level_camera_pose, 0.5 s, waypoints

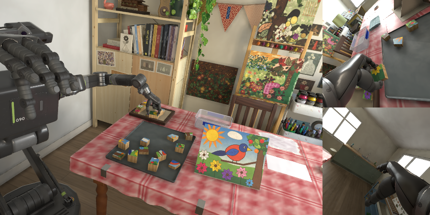R -159 152 320, 56 77 -31, 70 -63 -32, 96, tips 15 -12 123, 21 106 124, 4 106 125, -13 107 122, -28 104 102. L 24 610 1256, 1 100 0, -100 1 0, 26, tips 15 -19 124, 15 -75 125, 7 -45 65, -10 -41 58, -22 -41 53. Base. Camera 702, 5 41 91, 99 -12 0
R460538330556577469570437468096t500500500i500500500m500500500r500500500l500500500 L506653564501600500400501500026t500500500i500500500m500500500r500500500l500500500 B500500500

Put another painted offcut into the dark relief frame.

L497652581500600500425500434011t501494499i501506499
